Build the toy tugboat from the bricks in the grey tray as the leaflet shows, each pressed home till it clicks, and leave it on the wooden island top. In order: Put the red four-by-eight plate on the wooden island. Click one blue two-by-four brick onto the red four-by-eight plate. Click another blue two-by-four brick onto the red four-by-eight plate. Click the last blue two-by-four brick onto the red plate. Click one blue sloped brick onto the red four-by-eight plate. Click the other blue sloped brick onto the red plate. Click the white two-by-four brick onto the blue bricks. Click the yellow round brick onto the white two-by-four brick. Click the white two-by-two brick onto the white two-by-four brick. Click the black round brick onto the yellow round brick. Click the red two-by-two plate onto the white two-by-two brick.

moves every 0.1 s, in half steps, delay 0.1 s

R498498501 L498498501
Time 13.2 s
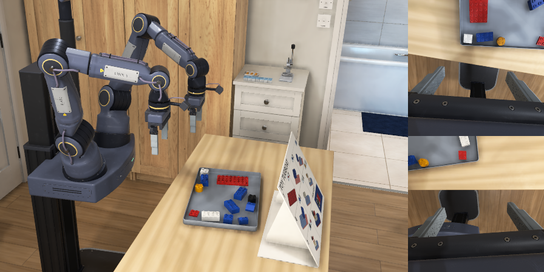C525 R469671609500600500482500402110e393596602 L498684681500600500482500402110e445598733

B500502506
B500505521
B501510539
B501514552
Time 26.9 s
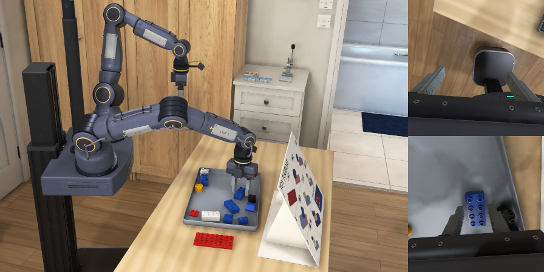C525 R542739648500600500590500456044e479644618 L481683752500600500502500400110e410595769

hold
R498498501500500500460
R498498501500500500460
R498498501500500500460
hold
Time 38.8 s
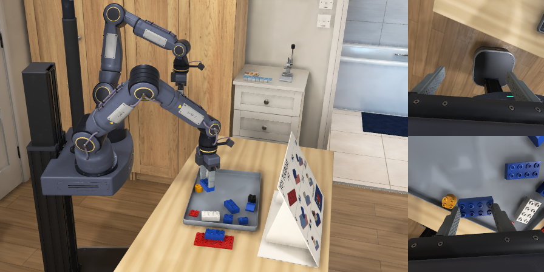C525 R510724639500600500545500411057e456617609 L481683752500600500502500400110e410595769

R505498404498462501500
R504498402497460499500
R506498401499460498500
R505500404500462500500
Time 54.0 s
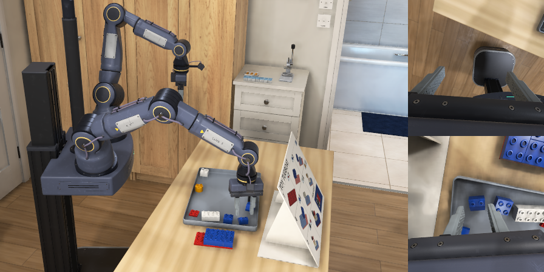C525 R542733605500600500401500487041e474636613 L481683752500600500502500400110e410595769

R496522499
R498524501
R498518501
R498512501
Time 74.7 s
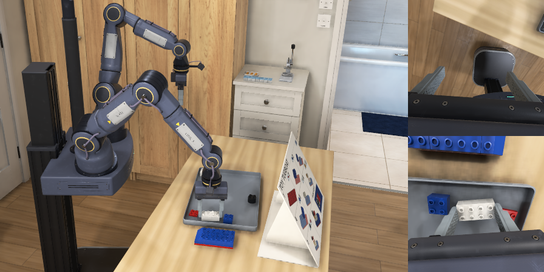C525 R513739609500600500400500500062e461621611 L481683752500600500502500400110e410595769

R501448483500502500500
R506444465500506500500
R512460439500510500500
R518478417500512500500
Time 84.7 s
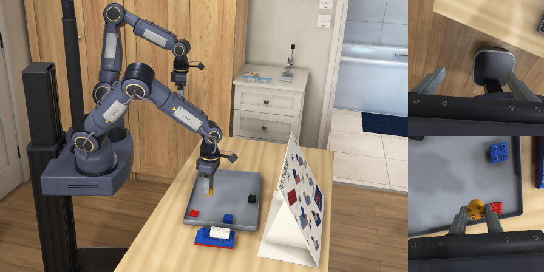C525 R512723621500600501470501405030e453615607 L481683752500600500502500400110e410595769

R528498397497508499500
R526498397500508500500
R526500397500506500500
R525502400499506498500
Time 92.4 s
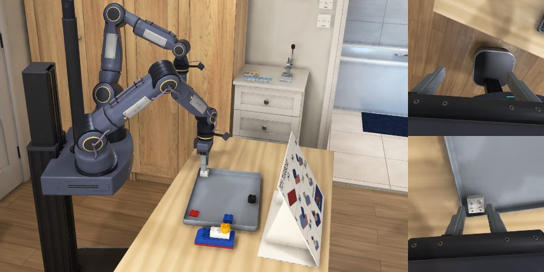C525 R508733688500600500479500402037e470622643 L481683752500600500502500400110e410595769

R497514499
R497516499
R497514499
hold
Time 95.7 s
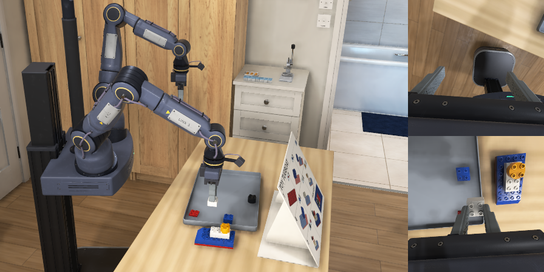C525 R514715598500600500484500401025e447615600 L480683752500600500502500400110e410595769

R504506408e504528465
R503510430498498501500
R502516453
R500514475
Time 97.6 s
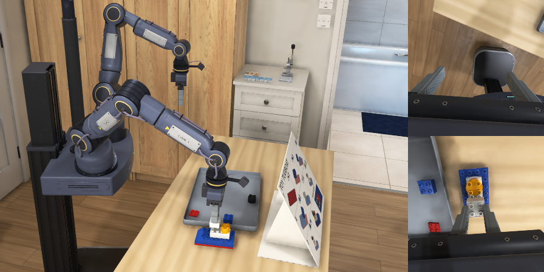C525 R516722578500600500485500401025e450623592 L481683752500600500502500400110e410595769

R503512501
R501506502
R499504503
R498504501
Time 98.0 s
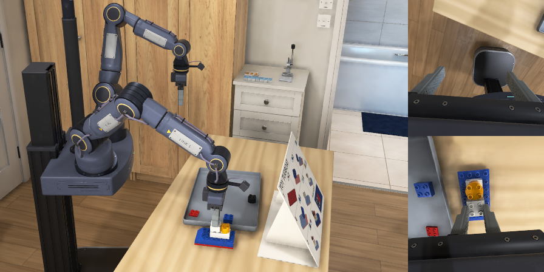C525 R516725578500600500485500401025e451625592 L481683752500600500502500400110e410595769

R498506501
R498510501
R498514501
R498518501
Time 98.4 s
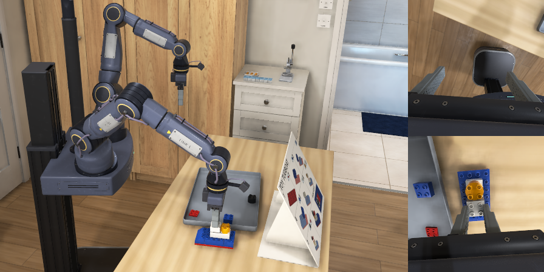C525 R516726578500600500485500401025e451625592 L480683752500600500502500400110e410595769

R498520501
hold
hold
R498520501502498499500
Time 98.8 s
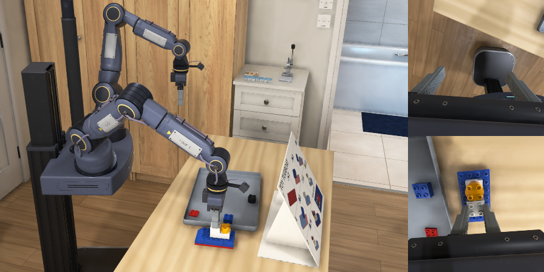C525 R516726578500600499485499401025e452626592 L480683752500600500502500400110e410595769

hold
hold
R498508501
R498500501501500502512
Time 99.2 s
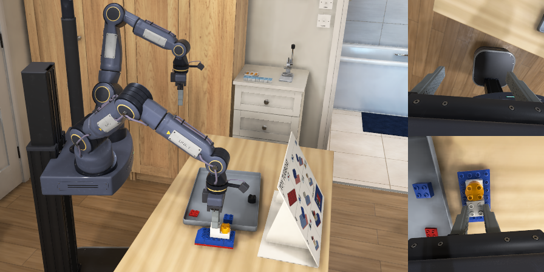C525 R516726578501600500485500401025e451626591 L480683752500600500502500400110e410595769

R498498501
hold
hold
R498494501
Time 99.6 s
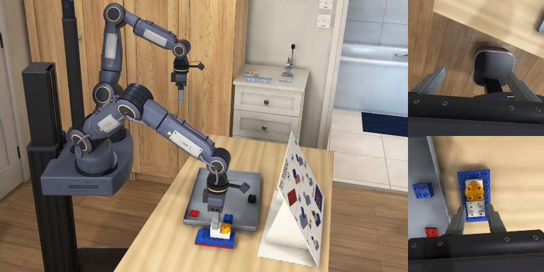C525 R516726578500600500485500401037e452626592 L481683752500600500502500400110e410595769

R502480506
R507466517499500498507
R522466541499502498500
R536474568500504500500
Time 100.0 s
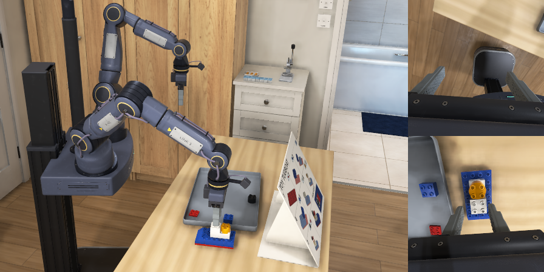C525 R518722580500600500485500401044e451624593 L481683752500600500502500400110e410595769

R548484584
R551492589500504500500
R550498591500504500500
R551498593500504500500
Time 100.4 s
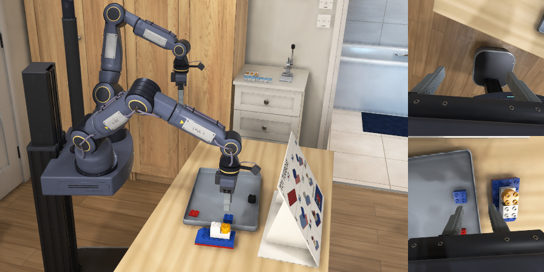C525 R528719597500600500482500402044e457624600 L481683752500600500502500400110e410595769

R553500592500506500500
R552502591e545530542
R553506592500504500500
R551510589499504498500
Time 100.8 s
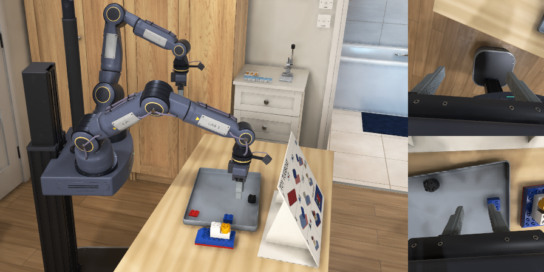C525 R539720617500600500479500402044e467629609 L481683752500600500502500400110e410595769

R549520587501504497500
R544530580502504499500
R535540564500504500500
R524544543
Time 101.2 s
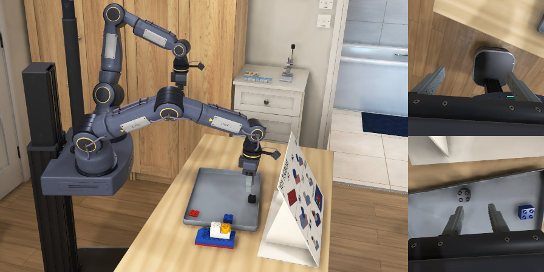C525 R550725634500600500476500403044e476637620 L481683752500600500502500400110e410595769

R511538522499502498500
R505530509
R501516502
hold
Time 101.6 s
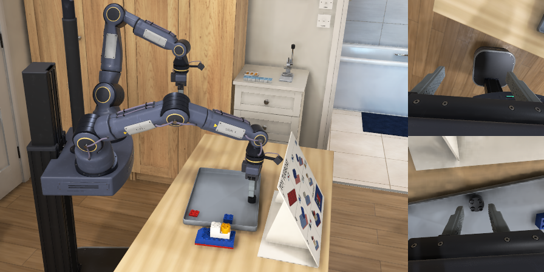C525 R553733639500600500475500403044e481644625 L480683752500600500502500400110e409595769

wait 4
R497498499
hold
hold
hold
R499506498
R499516498
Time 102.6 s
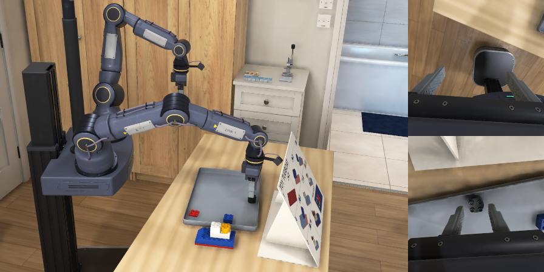C525 R552733639500600500475500403044e481644625 L481683752500600500502500400110e410595769

R497524499
R498524501
R498518501
R498512501
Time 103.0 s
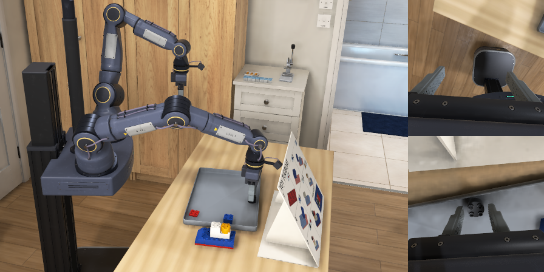C525 R553737638500600500475500403044e482647625 L481683752500600500502500400110e410595769

R497506499
hold
hold
R498498501500500500460
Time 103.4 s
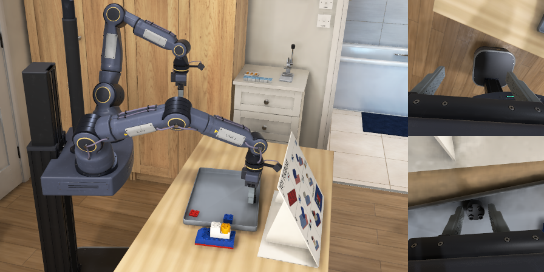C525 R553739638500600500475500403044e482648625 L481683752500600500502500400110e409595769

R498498501500500500460
R498498501500500500460
hold
R498498501500500500461
hold
R498488501
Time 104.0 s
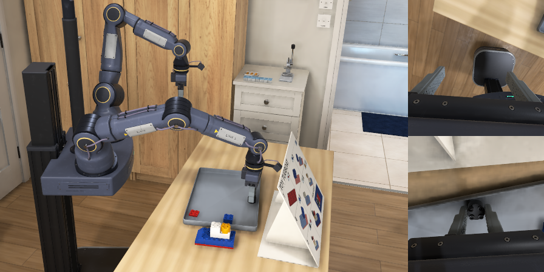C525 R553739638500600500475500403030e482648625 L481683752500600500502500400110e409595769

R497468499
R496444495
R491422486
R483418466502498499500
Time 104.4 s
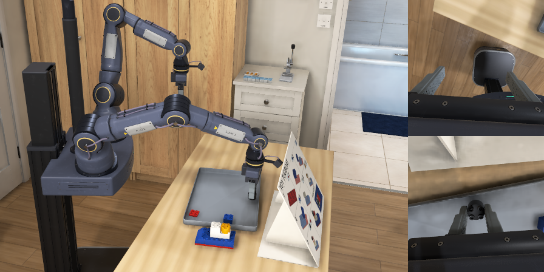C525 R552733638500600500475500403030e481644625 L481683752500600500502500400110e409595769

R470432440502496499500
R459456417500496500500
R456476407501496502500e462472441
R455490403501496502500e464480440
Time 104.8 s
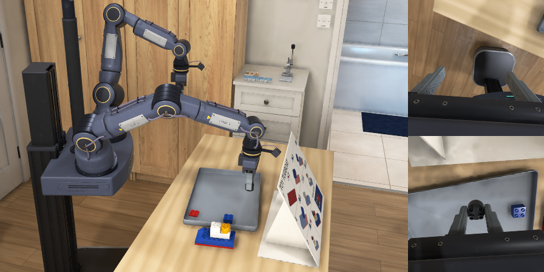C525 R547719626501600500477500403030e473633617 L480683752500600500502500400110e410595769

R454496401500496500500e463484444
R455498403498496501500
R453498404498496501500
R455498403500496500500
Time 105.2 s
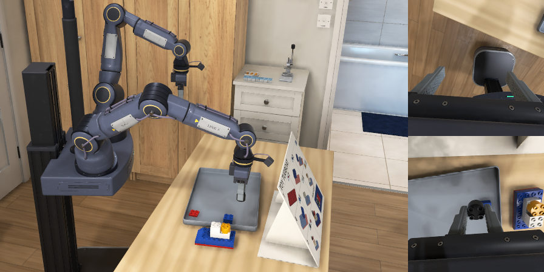C525 R538718606500600500480500402030e465629605 L480683752500600500502500400110e410595769

R455500403500496500500
R458502413500496500500
R461506422498496501500
R471510442
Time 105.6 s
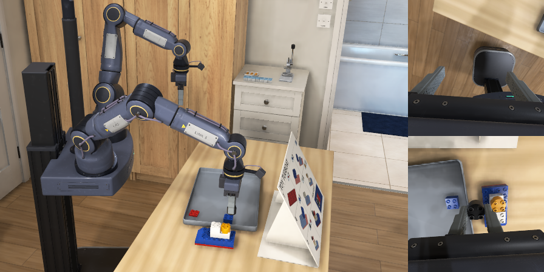C525 R528719586500600500483500402030e458627597 L481683752500600500502500400110e410595769

R482516462500498500500
R490514480
hold
hold
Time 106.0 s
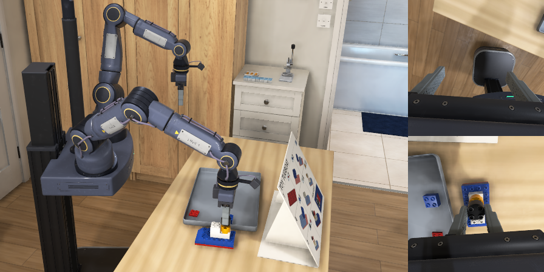C525 R524722577500600500485500401030e455629593 L481683752500600500502500400110e410595769

R498498501
hold
R498500501
R499502503
R499504503500498500500
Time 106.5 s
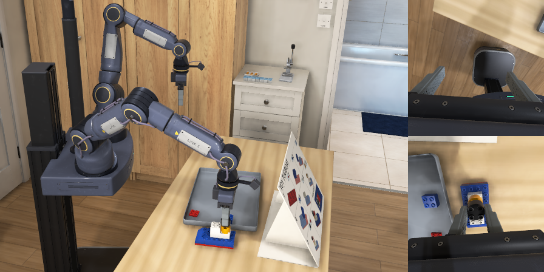C525 R524722576500600500484500401030e455629593 L481683752500600500502500400110e410595769

R501504502
R500502500
R498502501
R498506501
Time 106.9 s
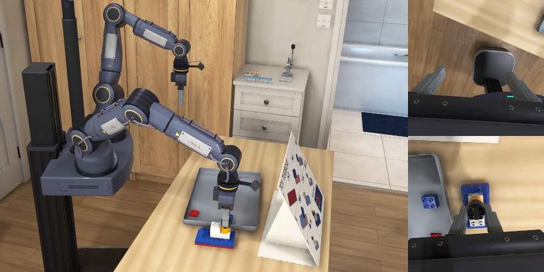C525 R525723577500600500485500401030e456630593 L481683752500600500502500400110e410595769

R496510501
R496514501
R498518501
hold
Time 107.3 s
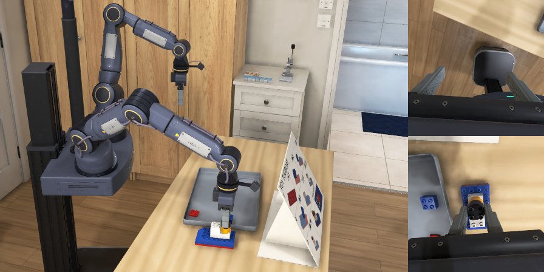C525 R525724577500600500485500401030e456630592 L480683752500600500502500400110e410595769

R496514501
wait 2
R496506499
R496500499500500500513
R496498501
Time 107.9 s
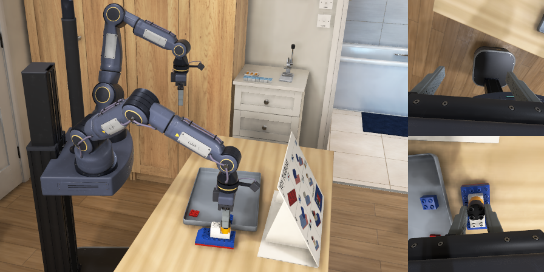C525 R525724577500600500485500401030e456630592 L480683752500600500502500400110e410595769

hold
R498498501
hold
hold
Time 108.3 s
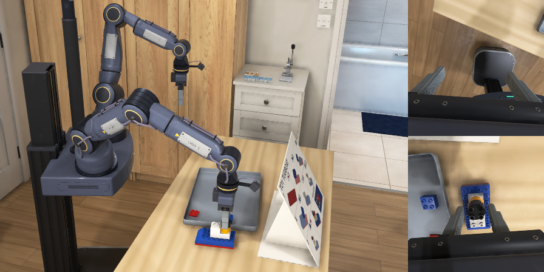C525 R524724577500600500485500401043e456630593 L481683752500600500502500400110e410595769

R498494501
R496476501
R494456506500502500500
R477452534500504500500
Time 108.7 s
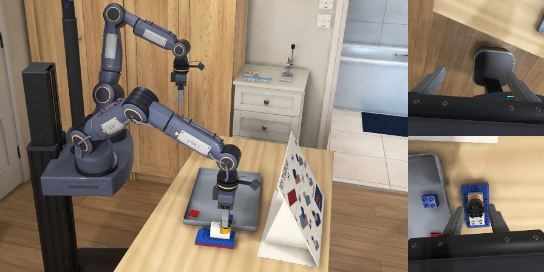C525 R524721577500600500485500401043e456629593 L481683752500600500502500400110e410595769

R455462565500506500500
R441476584500506500500e454442521
R436490590500506500500
R435504592500506500500
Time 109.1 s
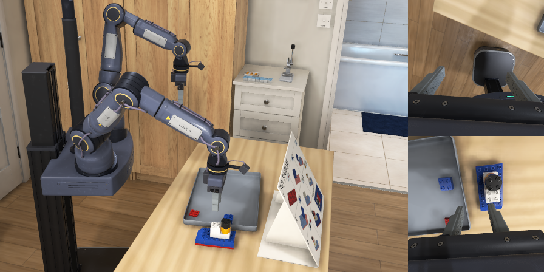C525 R515715590500600500481500402043e448618597 L480683752500600500502500400110e410595769

R435516592501508502500
R437534587501508502500
R446550574502508499500
R459562555502506499500
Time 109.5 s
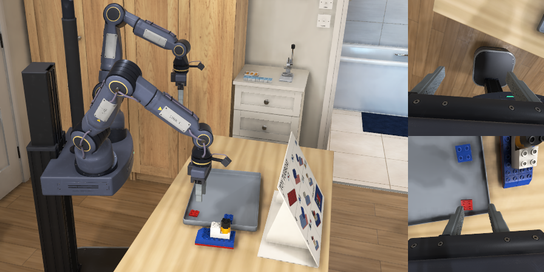C525 R502720609500600499476499403043e443611602 L480683752500600500502500400110e410595769

R475562535500504500500
R488552516
R495534506500502500500
R496516501
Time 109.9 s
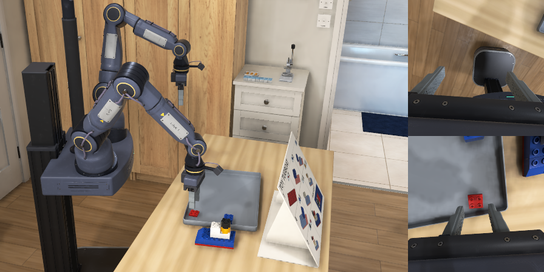C525 R498732615500600500473500404043e448613604 L481683752500600500502500400110e410595769

R498504501
hold
hold
R500506500
R500516500
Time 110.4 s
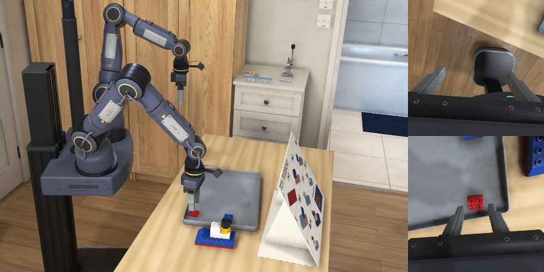C525 R498733615500600500473500404043e449614604 L480683752500600500502500400110e410595769

R500526500
R498534501
R498530501
R498520501
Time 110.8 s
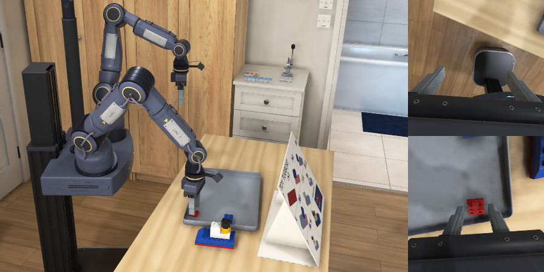C525 R498739615500600500472500404043e453617604 L481683752500600500502500400110e410595769

R498508501
hold
hold
R498498501500502500460
R498498501500502500460
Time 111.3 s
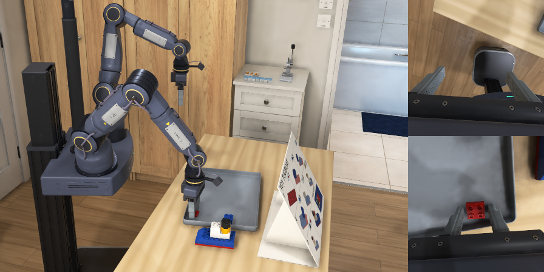C525 R498741615500600500473500404043e455618604 L480683752500600500502500400110e410595769

R500498500500500500460
R498498501500500500466
R498496501
R498480501
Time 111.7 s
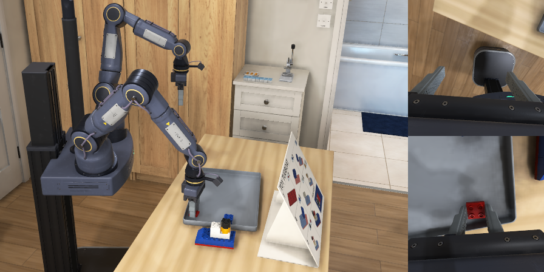C525 R498741615500600500472500404031e455618604 L481683752500600500502500400110e410595769

R500456500
R501430496500496500500e455470491
R505412488500494500500
R512410467500494500500
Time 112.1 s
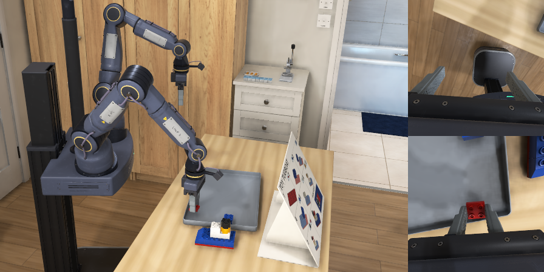C525 R498733615500600500473500404031e449614604 L481683752500600500502500400110e410595769

R523422447500494500500
R535446426500492500500
R541468411500492500500
R543488404501492502500
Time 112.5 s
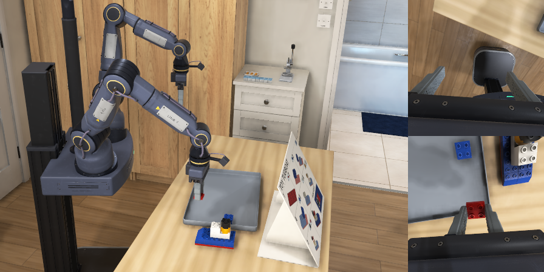C525 R503717604500600500478500403031e441610601 L480683752500600500502500400110e410595769

R543496404500494500500
R538504416499494498500
R531508433499494498500
R521514453
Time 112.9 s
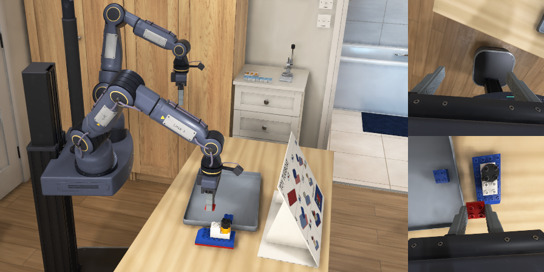C525 R512716585500600501483501402031e445617595 L481683752500600500502500400110e410595769

R512516471498498501500
R505510488
R501502497
R498498501499500498500
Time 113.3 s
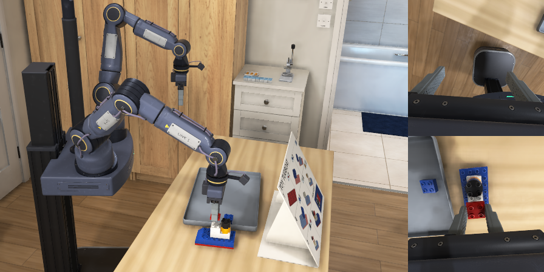C525 R516719578499600500485500401031e449622593 L481683752500600500502500400110e410595769

hold
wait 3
R499498503
hold
hold
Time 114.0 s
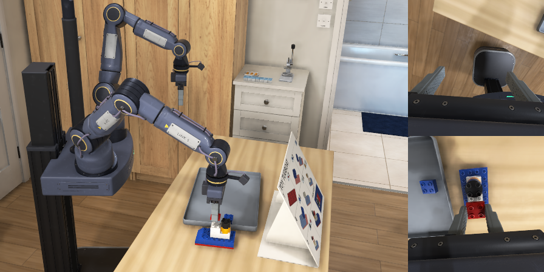C525 R516719578500600500485500401031e449622593 L481683752500600500502500400110e410595769

hold
R499506503
R499512503
R498518501
R498520501
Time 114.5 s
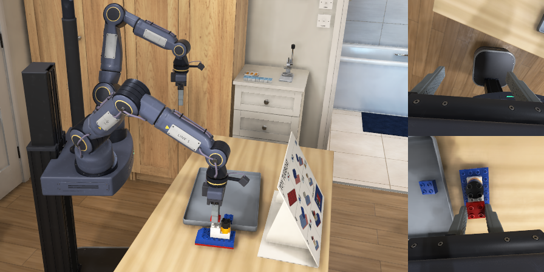C525 R516721578500600500485500401031e449623593 L481683752500600500502500400110e410595769

R500518500
R502512499
R500508500
R498506501
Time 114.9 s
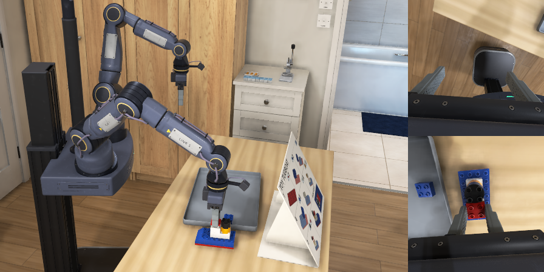C525 R516725578500600500485500401031e451624592 L481683752500600500502500400110e410595769

R498504501
R498504501
R498506501
R498510501
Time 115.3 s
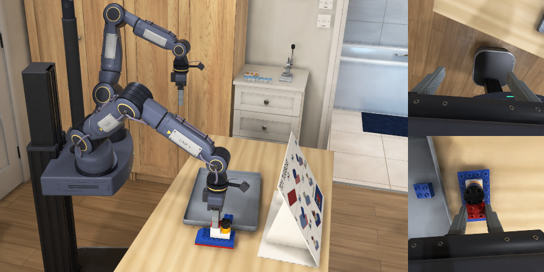C525 R517726578500600500485500401031e451625592 L480683752500600500502500400110e410595769

R498514501
R498518501
hold
hold
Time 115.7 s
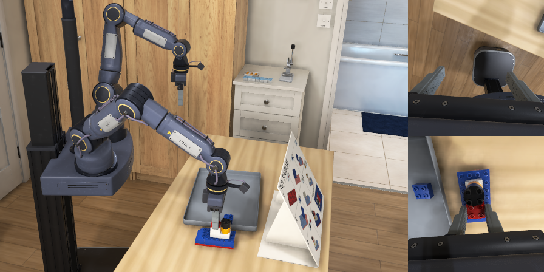C525 R517726578500600500485500401031e452626592 L480683752500600500502500400110e410595769

hold
R498506501
R498500501500500500512
R498498501
hold
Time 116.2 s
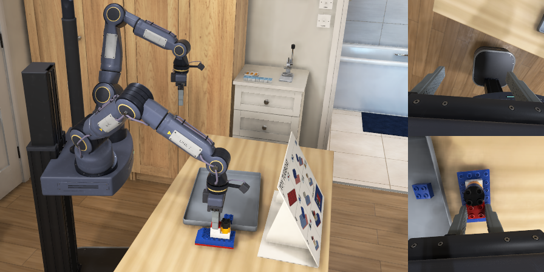C525 R517726578500600500485500401031e452626592 L481683752500600500502500400110e410595769

hold
hold
hold
R498496501
